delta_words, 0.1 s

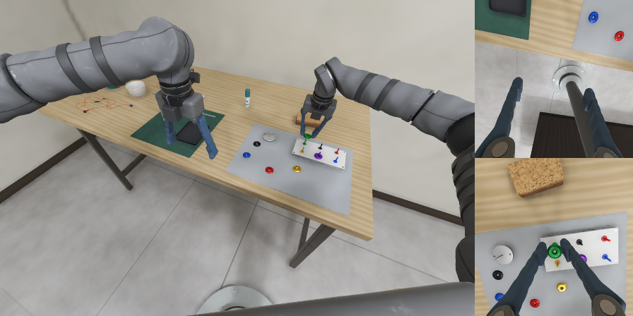R 287 491 574, 7 98 17, 92 0 -40, 27. L -129 372 376, 0 100 0, 92 0 -39, 124. Camera 562, 0 75 66, 100 0 0

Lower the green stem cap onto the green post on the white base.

R down 10 away 1 close 4
